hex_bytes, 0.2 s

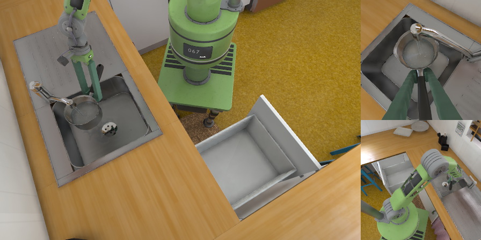R -391 825 479, -10 94 -33, -96 0 28, 20. Camera 1788, -1 92 40, 100 1 0

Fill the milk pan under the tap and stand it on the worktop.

88E6EF83083C80E774FE3
